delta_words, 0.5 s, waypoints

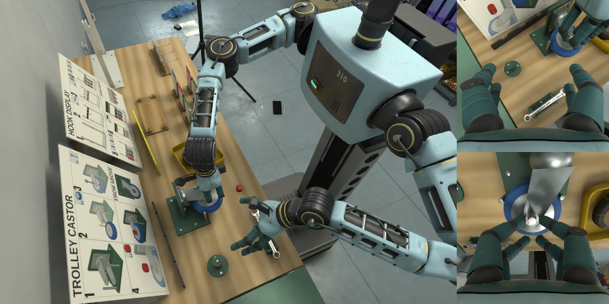R -46 770 408, 8 100 3, -35 0 94, 19, tips 18 -18 131, 19 17 130, -19 12 129, -19 -12 129. L 47 709 273, -63 77 13, 20 0 98, 112, tips 19 64 131, 19 -64 131, -19 -64 131, -19 64 131. Base. Camera 1672, 0 81 59, 100 -1 0

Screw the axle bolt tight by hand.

R left 10 up 3 away 10 ccw 44 open 2t500500500i500501501m500506502r500494502 L right 0i500499501r500501500 B500500500
